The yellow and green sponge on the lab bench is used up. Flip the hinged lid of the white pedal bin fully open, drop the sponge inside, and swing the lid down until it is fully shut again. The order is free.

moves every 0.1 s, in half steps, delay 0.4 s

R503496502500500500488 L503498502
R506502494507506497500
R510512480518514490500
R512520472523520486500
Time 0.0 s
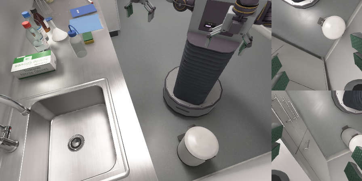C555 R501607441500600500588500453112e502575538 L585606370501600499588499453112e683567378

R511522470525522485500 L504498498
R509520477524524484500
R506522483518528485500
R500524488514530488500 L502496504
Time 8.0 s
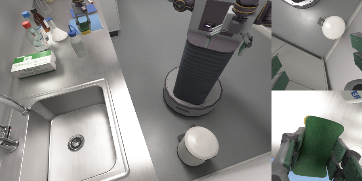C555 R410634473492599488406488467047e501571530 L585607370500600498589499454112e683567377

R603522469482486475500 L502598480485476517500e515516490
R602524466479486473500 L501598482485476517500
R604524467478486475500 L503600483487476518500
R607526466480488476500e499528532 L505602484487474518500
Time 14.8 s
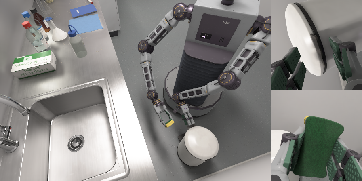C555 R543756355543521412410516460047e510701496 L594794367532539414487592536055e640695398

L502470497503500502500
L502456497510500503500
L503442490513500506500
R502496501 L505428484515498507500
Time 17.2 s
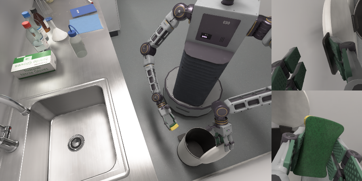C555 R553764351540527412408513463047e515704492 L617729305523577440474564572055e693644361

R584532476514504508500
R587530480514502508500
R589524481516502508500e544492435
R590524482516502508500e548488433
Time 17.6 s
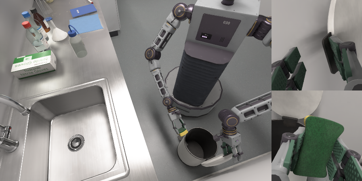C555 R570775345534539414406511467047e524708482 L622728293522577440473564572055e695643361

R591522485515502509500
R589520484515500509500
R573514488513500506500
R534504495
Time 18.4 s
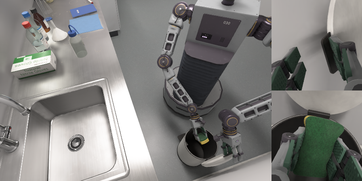C555 R607787336527559424404506472047e545704456 L622728294522577440473564572055e695644361

hold
hold
hold
R499498502500500500540
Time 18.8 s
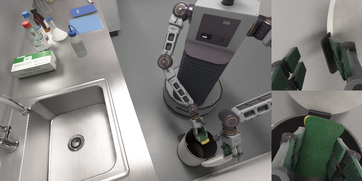C555 R607787336526559424404506472047e545704455 L622728294522577440473564572055e695644361

R499498502500500500540
R502496501500500500540
R502496501500500500540
R501496503500500500525
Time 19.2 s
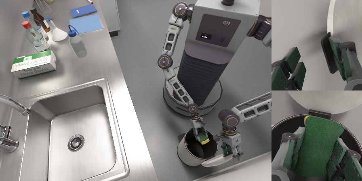C555 R607787336526559424404506472049e545704455 L622728294522577440473564572055e695644361

R499496502
R478494501498500499500
R437490499496498500500
R402486499495496501500
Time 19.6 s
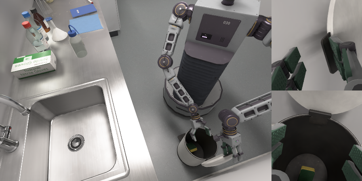C555 R607787336526559424404506472111e546704455 L622728294522577440473564572055e695644361

R394482501495494501500 L498494503
R392480500495494501500
R397482501496494500500 L501496503
R394482501496496500500
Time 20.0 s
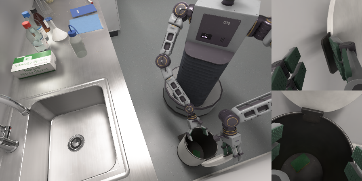C555 R598786336527558423404505471112e541703456 L622728294522577440473564572055e695644361

R395482504496496502500
R393480503496496502500
R393480503496496502500
R416484503496496502500
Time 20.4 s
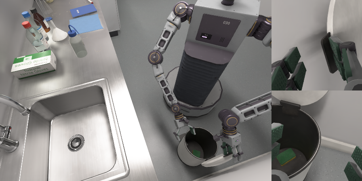C555 R574782336530555422406504467112e527697459 L622728294522577440473564572055e695643361

R461488502
R492494502
hold
hold
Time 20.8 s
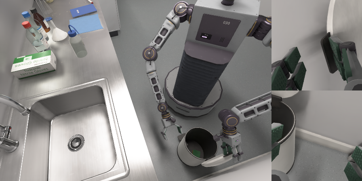C555 R551779337531554422407501464112e517690462 L622728294522577440473564572055e695644361

L499512509e491502499
L499528518
L495534523
L493530524
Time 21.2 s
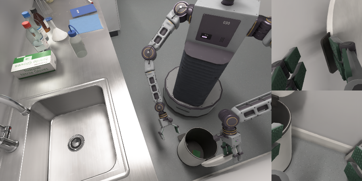C555 R548778336531553421407500463112e515689463 L622728294522577440473564572055e695644361

L487520541
L480508560
L470504580
L465510596
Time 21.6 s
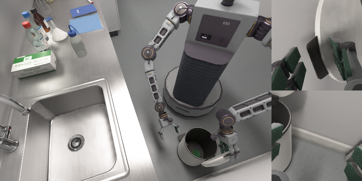C555 R548778337531553421407500463112e515689463 L621734297522577440473564572055e694645361

L463518604
L464526602
L466536599
L465544596498500499500e442532507
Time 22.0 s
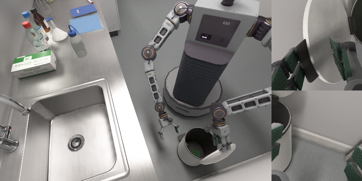C555 R548778337531553421407500463112e515689463 L615737312522576439473564572055e692647361

L466554587487500494500
L467564578476500490500
L471576571472500488500
L475578564471500490500
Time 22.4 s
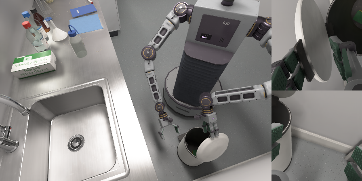C555 R548778337531553421407500463112e515689463 L608744334522576439473565572055e685652361

L481588559473500491500
L485592547473500491500
L490586536475500492500
L493578526481500493500
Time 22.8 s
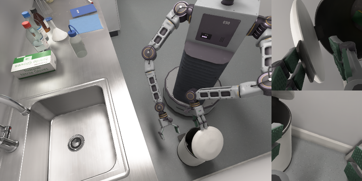C555 R548778337531553421407500463112e516689463 L601760350527563427479578559055e666664366

L496572519483502494500
R502498501 L497558512484502495500
L499546509490500497500
L501534505497500498500
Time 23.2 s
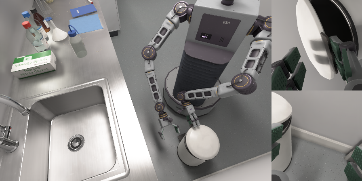C555 R548778337531553421407501463112e516689463 L597780359531545416484590542055e649682381

L497520517498502499500
L487508541
L475486557503500502540
L466458556511500505540
